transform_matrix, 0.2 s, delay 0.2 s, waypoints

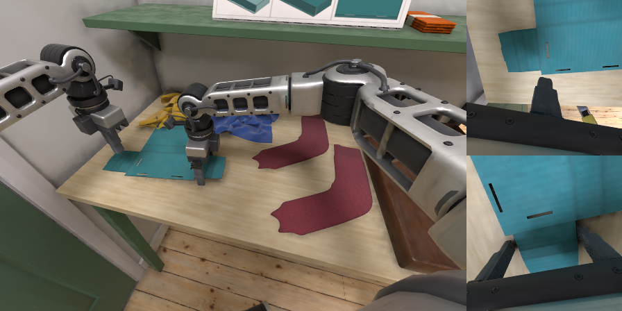R 501 -69 12, 0 0 -100, 90 -43 0, 100. L 565 141 91, 0 0 -100, -69 -72 0, 0. Base. Head -18 45. Camera 117 -26 429, 68 -23 -70, -32 -95 0
right matrix: 0.427 0.904 -0.002 0.501 0.904 -0.427 -0.002 -0.069 -0.003 0.000 -1.000 0.012; gripper: 0.100
left matrix: 0.724 -0.689 0.002 0.565 -0.689 -0.724 -0.004 0.141 0.004 0.001 -1.000 0.091; gripper: 0.000
base: 0.000 0.000 0.000
head: -0.323 0.778

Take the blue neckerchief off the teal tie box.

right matrix: 0.417 0.909 -0.001 0.501 0.909 -0.417 0.007 -0.069 0.006 -0.004 -1.000 0.012; gripper: 0.085
left matrix: 0.719 -0.695 -0.002 0.565 -0.695 -0.719 0.001 0.141 -0.002 0.001 -1.000 0.091
head: -0.338 0.769
